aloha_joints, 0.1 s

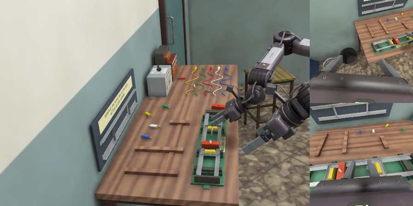R joints 95 18 -104 107 -53 -49 -29, 554 62 107, 77 24 -59, 30 -95 0, 35. L joints 100 140 -43 144 -83 30 -77, 267 438 302, 68 5 -73, -1 -100 -8, 110. Torso joints 693. Base. Camera 22 1284 854, 51 -74 -44, -85 -52 -9
[1.744, 2.438, -0.754, 2.508, -1.451, 0.524, -1.348, 1.00, 1.664, 0.308, -1.816, 1.864, -0.928, -0.851, -0.514, 0.32, 0.693, 0.000, 0.000, 0.000]

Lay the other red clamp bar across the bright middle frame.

[1.744, 2.439, -0.755, 2.507, -1.451, 0.523, -1.350, 1.00, 1.707, 0.494, -1.878, 1.952, -0.818, -0.819, -0.614, 0.42, 0.693, 0.000, 0.000, 0.000]
